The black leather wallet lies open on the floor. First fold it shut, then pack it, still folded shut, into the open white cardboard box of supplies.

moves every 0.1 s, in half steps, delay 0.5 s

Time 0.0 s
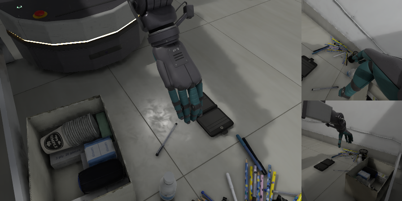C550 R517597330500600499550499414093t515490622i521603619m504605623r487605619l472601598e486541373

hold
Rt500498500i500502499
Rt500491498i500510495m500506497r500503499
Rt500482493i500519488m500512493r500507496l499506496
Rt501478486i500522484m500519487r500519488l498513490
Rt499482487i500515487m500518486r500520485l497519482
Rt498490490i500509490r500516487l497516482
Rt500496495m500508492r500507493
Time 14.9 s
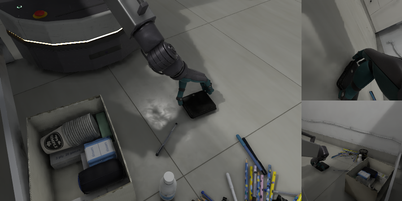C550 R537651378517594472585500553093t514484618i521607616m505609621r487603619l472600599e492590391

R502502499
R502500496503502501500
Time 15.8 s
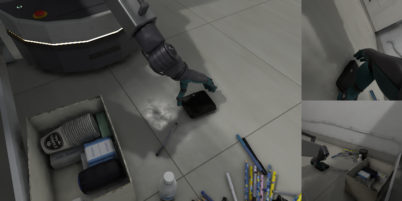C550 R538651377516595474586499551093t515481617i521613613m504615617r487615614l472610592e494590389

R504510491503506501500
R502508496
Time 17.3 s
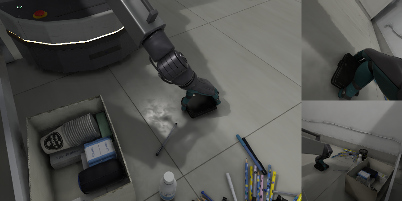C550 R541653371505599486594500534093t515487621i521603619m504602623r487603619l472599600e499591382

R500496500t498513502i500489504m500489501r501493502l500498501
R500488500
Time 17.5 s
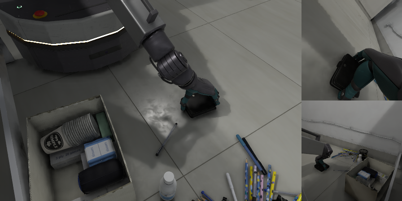C550 R541653371505599486594500534093t515485619i521603619m504602623r487601619l472597601e499591382

R499472498
R494454494t497514501m500492501r501496501
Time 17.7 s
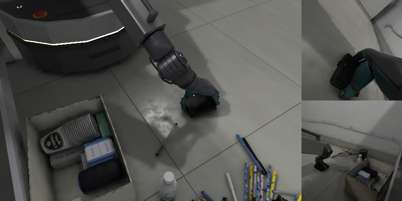C550 R541653371505599486594500534093t516490621i521603619m504603622r487603619l472598601e499591382

R488440491
R482430485
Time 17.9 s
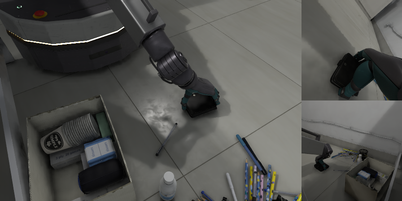C550 R541653371505599486594500534093t517491622i521603619m504603622r487602619l472597601e499591382

R480438486
R484458488
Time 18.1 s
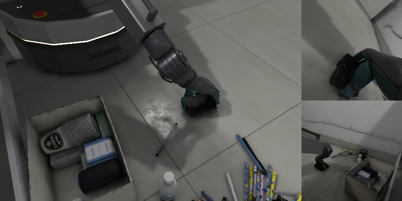C550 R541650371505599486594500534093t516489621i521602620m504601623r487601620l472596601e499588382

R491476492
hold
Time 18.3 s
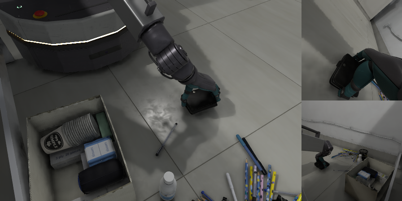C550 R540646370505599486594500534093t516489621i521602620m504601623r487601619l472596602e498586382

hold
hold
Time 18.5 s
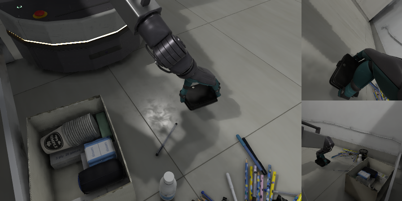C550 R537636368505599486594500534093t516489621i521602620m504601623r487601619l472596602e495577380

R494492494501504502500
R487484489501510502500t496514501i499491502m501492501
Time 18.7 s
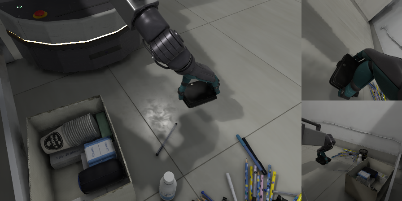C550 R536634367505599486594500534093t516489621i521602620m504601623r487601619l472596602e494574380

R475472480500518500500
R464460470500526500500
R457452465500532500500
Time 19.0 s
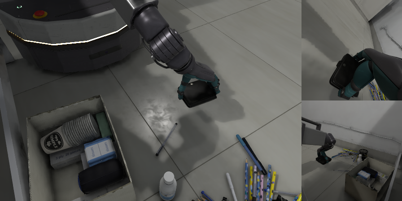C550 R536633367505599486594500534093t516489621i521602620m504601623r487601619l472596602e494574380

R453448463500536500500
R451444459501538502500
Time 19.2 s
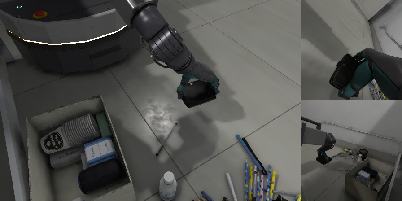C550 R535632366504599487595501532093t516489621i521602620m504601623r487601619l472596602e494573379

R451446459501536502500
R450452457498536501500
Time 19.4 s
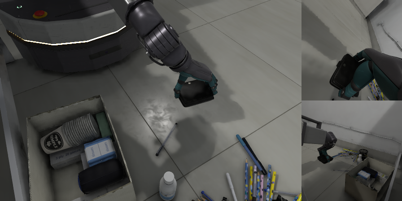C550 R531628363503599486598500521093t515489621i521602620m504601623r487601619l472596602e489569379

R447462457498536501500t498513501r500495501
R442474452499536503500
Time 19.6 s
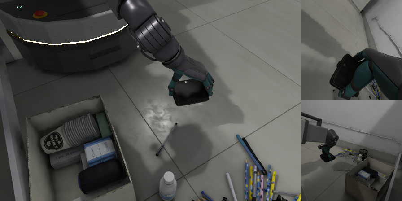C550 R527624360501599486599500511093t515489621i521602620m504601623r487601619l472596602e487566380

R441486451501536502500
R439494447500536500500
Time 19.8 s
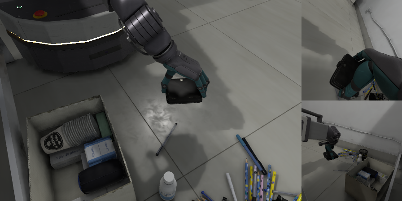C550 R520616354499599487600501494093t515489621i521602620m504601623r487602619l472596602e480558379

R436498445498538501500
R434502446499538503500
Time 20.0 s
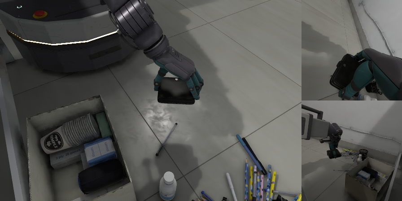C550 R514611349497599487598501480093t515489621i521602620m504601623r487601619l472596602e475555379

R435502448499536503500
R436502445498536501500
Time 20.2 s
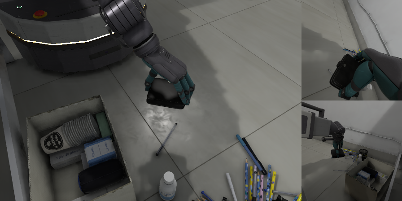C550 R509610345495599488595501470093t515489621i521602620m504601623r487601619l472596602e473554378

R436502445498536501500
R436502445499536503500t499513501r501494501
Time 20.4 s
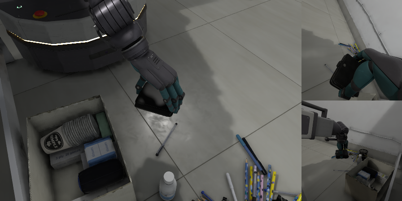C550 R500609338493599489588501453093t515489621i521602620m504601623r487601619l472596602e467553375

R436502445499538503500
R436502445499538503500
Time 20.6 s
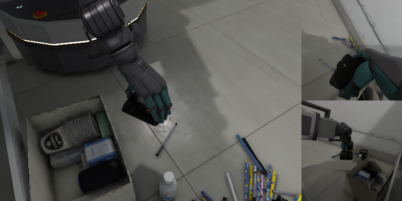C550 R493610332491599490581501441093t515489621i521602620m504601623r487601619l472596602e463553373

R434502446499536503500
R441502451498532501500
